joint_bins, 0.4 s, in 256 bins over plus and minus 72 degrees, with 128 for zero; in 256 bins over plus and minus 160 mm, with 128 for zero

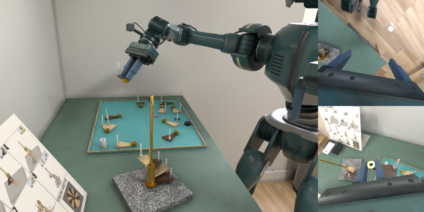R joints 107 78 -96 112 -106 61 33, 530 -369 301, 70 6 -72, 8 -100 0, 21. L joints 98 47 -75 117 -76 106 -107, 379 174 292, 0 0 -100, 0 100 0, 110. Torso joints 362. Base. Camera 936 307 504, -59 -72 -37, -78 62 2

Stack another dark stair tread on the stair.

125 111 135 124 135 118 119 1 128 128 128 128 128 128 128 255 128 128 128 128
